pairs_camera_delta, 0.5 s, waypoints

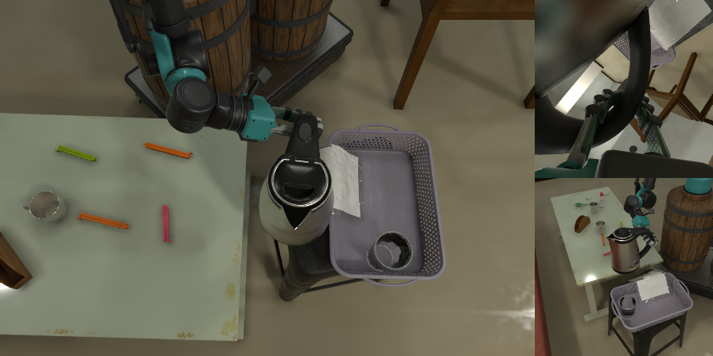R 98 -102 781, 90 9 42, -26 -66 70, 33. Camera 1448, 2 -35 -94

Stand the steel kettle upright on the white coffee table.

position x=-120 y=+45 z=-17 rotation rx=-3.1 ry=+1.4 rz=+5.8 grip=-9
